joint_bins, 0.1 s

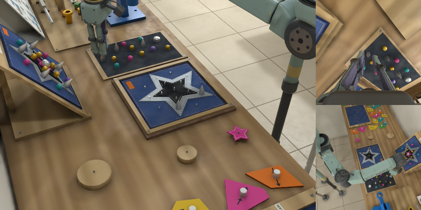R joints 77 101 -80 78 -81 102 -129, 695 -348 52, 0 0 -100, -74 -68 0, 22. Torso joints 574. Base. Camera 979 637 681, -32 -69 -65, -90 44 -2

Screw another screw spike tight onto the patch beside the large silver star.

128 126 126 130 127 126 129 46 128 128 128 128
